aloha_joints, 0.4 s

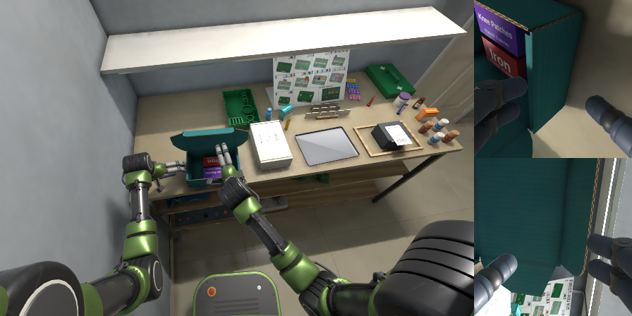R joints -37 -5 107 -24 -66 24, 570 14 1014, 97 18 -14, 11 17 98, 58, tips 0 -39 146, 12 36 147, -12 36 147. L joints 10 6 89 1 -79 -84, 584 216 880, 39 -59 -71, -2 76 -65, 51, tips 0 36 146, 12 -29 146, -12 -35 146. Torso joints 715. Base. Head -4 57. Camera 103 -4 1708, 54 -4 -84, -7 -100 0
[0.172, 0.108, 1.562, 0.010, -1.376, -1.467, 0.40, 0.000, 0.036, 0.146, 0.012, -0.029, 0.146, -0.012, -0.035, 0.146, -0.637, -0.092, 1.870, -0.427, -1.159, 0.424, 0.46, 0.000, -0.039, 0.146, 0.012, 0.036, 0.147, -0.012, 0.036, 0.147, 0.715, 0.000, 0.000, 0.000, -0.070, 0.999]

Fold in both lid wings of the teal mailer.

[0.264, 0.197, 1.702, 0.122, -1.494, -1.905, 0.26, 0.000, 0.026, 0.144, 0.012, -0.024, 0.145, -0.012, -0.027, 0.146, -0.285, -0.144, 1.956, -0.113, -1.108, -0.484, 0.30, 0.000, -0.029, 0.144, 0.012, 0.028, 0.146, -0.012, 0.028, 0.146, 0.716, 0.000, 0.000, 0.000, -0.070, 0.999]
